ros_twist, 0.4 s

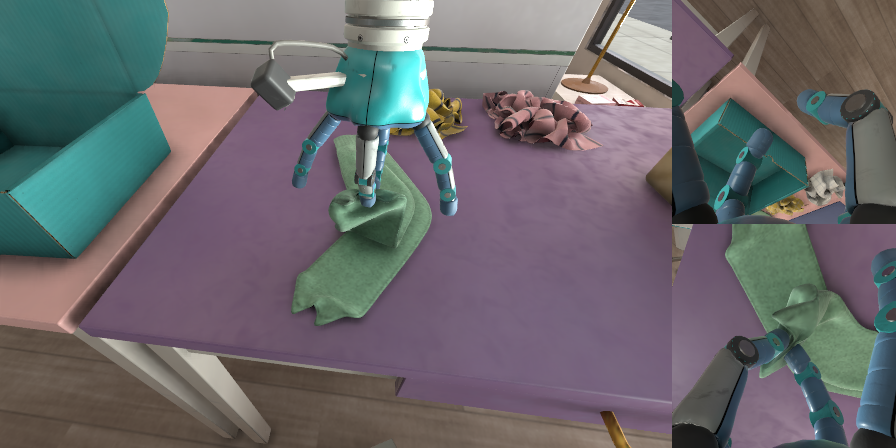R 361 -128 902, -11 5 -99, 80 -58 -12, 0, tips 0 -4 124, 75 0 122, 0 9 123, -76 0 122. L 267 267 1102, 1 1 -100, -94 33 -1, 30, tips 0 22 123, 95 0 110, 0 -21 123, -93 0 111. Base. Head -18 45. Camera 154 -25 1086, 67 -22 -71, -31 -95 0

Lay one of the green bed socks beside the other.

right_twist: {linear: {x: 0.049, y: -0.052, z: 0.019}, angular: {x: 0.10, y: 0.17, z: 0.16}}
right_gripper: {position: 0.000}
right_thumb: {thumb_x: 0.000, thumb_y: 0.000, thumb_z: 0.000}
right_index: {index_x: 0.000, index_y: 0.000, index_z: 0.000}
right_middle: {middle_x: 0.000, middle_y: 0.000, middle_z: 0.000}
right_ring: {ring_x: 0.000, ring_y: 0.000, ring_z: 0.000}
left_twist: {linear: {x: 0.000, y: 0.000, z: 0.000}, angular: {x: 0.00, y: 0.00, z: 0.00}}
left_gripper: {position: 0.030}
left_thumb: {thumb_x: 0.000, thumb_y: 0.000, thumb_z: 0.000}
left_index: {index_x: 0.000, index_y: 0.000, index_z: 0.000}
left_middle: {middle_x: 0.000, middle_y: 0.000, middle_z: 0.000}
left_ring: {ring_x: 0.000, ring_y: 0.000, ring_z: 0.000}
cmd_vel: {linear: {x: 0.000, y: 0.000}, angular: {z: 0.000}}
head: {pan: 0.00, tilt: 0.00}
